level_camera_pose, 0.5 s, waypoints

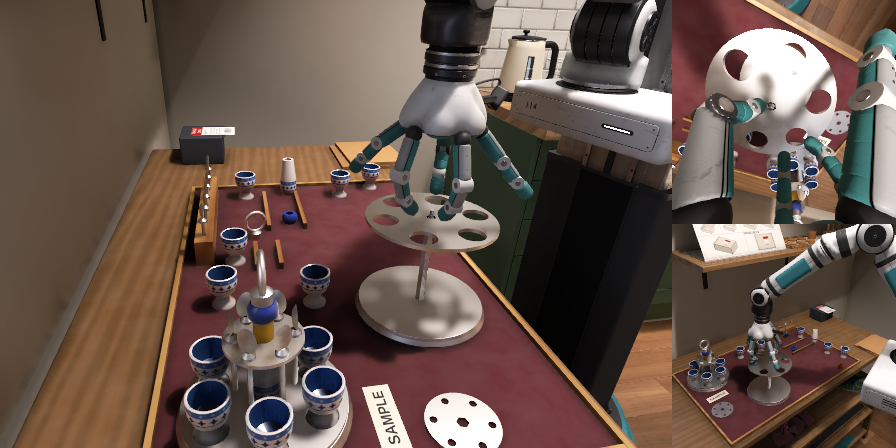R 132 232 546, 0 100 0, -32 0 -95, 62, tips 0 -47 147, 112 -36 130, 20 29 147, -20 28 147, -113 -36 129. Base. Camera 431, 2 45 89, 100 -4 0
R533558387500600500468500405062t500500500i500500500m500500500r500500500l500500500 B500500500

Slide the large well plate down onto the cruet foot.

R531560380500600500469500405027t500522500i501500498m491487500r509486500l500500501
